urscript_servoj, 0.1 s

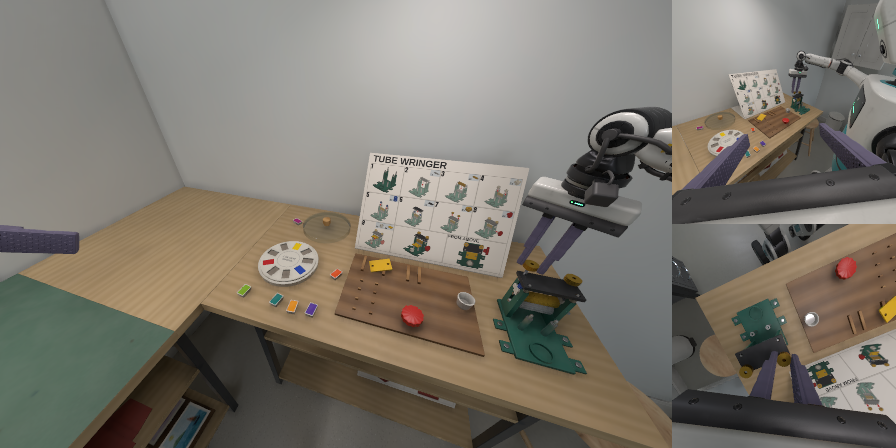R joints 104 52 -97 77 -83 96 -112, 531 -365 151, 1 0 -100, 68 73 0, 24. L joints -29 56 83 127 -39 91 -12, 261 299 341, 44 -82 -38, -80 -54 25, 128. Torso joints 304. Base. Camera 157 9 489, 81 9 -58, 11 -99 0
servoj([1.8133, 0.9058, -1.6880, 1.3456, -1.4454, 1.6714, -1.9554]) # right
rq_move(207) # right
servoj([-0.5055, 0.9859, 1.4518, 2.2201, -0.6757, 1.5797, -0.2112]) # left
rq_move(0) # left
set_torso([0.304])
set_base([0.000, 0.000, 0.0000])

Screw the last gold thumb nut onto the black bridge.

servoj([1.8095, 0.9073, -1.6884, 1.3477, -1.4469, 1.6670, -1.9540]) # right
rq_move(254) # right
set_base([0.000, 0.000, 0.0002])
